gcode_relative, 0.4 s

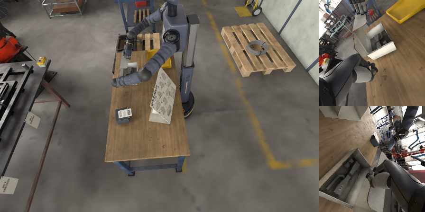R 486 -27 199, 42 -1 -91, 3 100 0, 0, tips 34 65 102, 21 42 63, 5 40 64, -10 38 59, -22 38 55. L 535 281 136, 0 0 -100, -17 98 0, 0, tips 34 -65 102, 20 -42 63, 5 -41 64, -10 -37 59, -22 -38 54. Base. Camera 185 1219 1280, 2 -53 -85, -100 6 -6

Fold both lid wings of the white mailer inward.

T1 G91 G1 X-30.8 Y-57.1 Z24.5 A0.3 B9.6 C-1.0 S0.0
T1 M100 (middle) 1.0 0.0 -0.2
